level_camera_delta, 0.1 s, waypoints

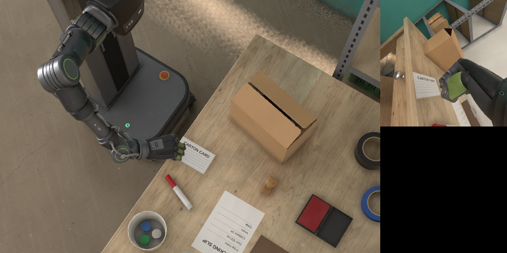R -111 1937 599, 47 88 -7, 85 -43 30, 0, tips 23 45 76, 21 52 110, 6 50 70, -12 46 64, -27 44 58. Camera 2008, -4 94 33, 100 4 0

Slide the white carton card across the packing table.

R555540490500502500500t500501500i500500501m500500500r500500500l500500500
